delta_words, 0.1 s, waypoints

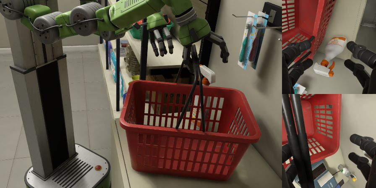R 229 335 759, 55 83 -6, 83 -56 -8, 72, tips 18 -45 147, 18 44 147, -18 44 147, -18 -44 147. L 108 399 992, 31 89 -34, -18 40 90, 59, tips 18 37 147, 18 -38 146, -18 -38 147, -18 37 147. Camera 1604, 2 52 86, 100 -5 0

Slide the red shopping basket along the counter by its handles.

R left 69 up 4 away 11 tipaway 0 open 1t500500500i500500500m500500500r500500500 L right 0t500500500i500500501m500500501r500500500
